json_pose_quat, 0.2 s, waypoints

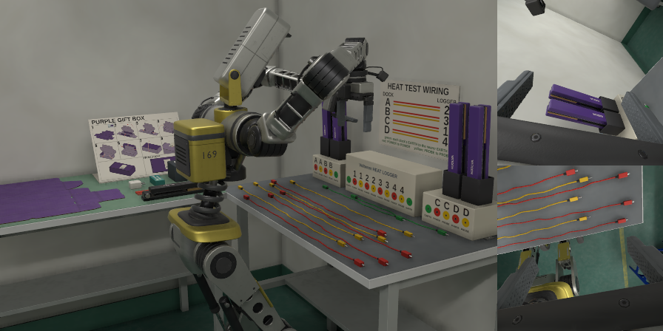R 299 -271 1156, 0 0 -100, 0 -100 0, 110. L 411 -138 1202, 19 -97 -15, -20 11 -97, 110. Base. Camera -602 -1491 1401, 41 88 -23, 90 -43 -3
{"right": {"position": [0.299, -0.271, 1.156], "rotation": [0.001, -1.000, 0.001, 0.000], "gripper": 0.110}, "left": {"position": [0.411, -0.138, 1.202], "rotation": [0.006, -0.139, 0.747, -0.651], "gripper": 0.110}, "base": [0.000, 0.000, 0.000]}

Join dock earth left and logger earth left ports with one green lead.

{"left": {"position": [0.361, -0.128, 1.164], "rotation": [0.037, 0.071, 0.796, -0.600]}}
